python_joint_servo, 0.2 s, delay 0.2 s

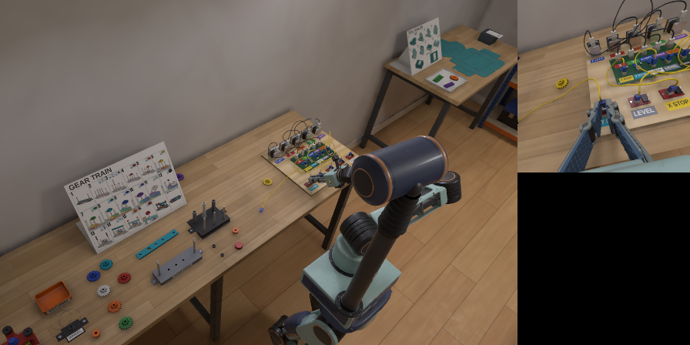R joints 107 77 64 122 63 -18 -149, 462 -306 68, 71 3 -70, 4 -100 0, 11. Torso joints 393. Base. Camera -278 822 1384, 49 -51 -71, -64 -76 9
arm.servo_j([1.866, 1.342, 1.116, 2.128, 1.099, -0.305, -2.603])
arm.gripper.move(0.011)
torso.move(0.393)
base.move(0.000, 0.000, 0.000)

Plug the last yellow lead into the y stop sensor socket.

arm.servo_j([1.861, 1.379, 1.110, 2.120, 1.056, -0.322, -2.587])
arm.gripper.move(0.000)
